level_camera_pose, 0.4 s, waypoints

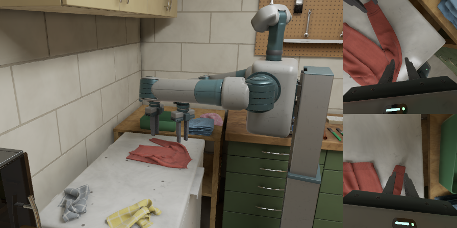R -94 613 1559, 0 100 -1, 51 0 86, 28. L 64 606 1445, 0 100 0, 82 0 58, 37. Base. Camera 665, 0 30 95, 100 -1 0
R477653640500600499551500586028 L516652611500600500582500558037 B500500500

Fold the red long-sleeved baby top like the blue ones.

R476662640500600500550500586028 L516661612499600500583501556037
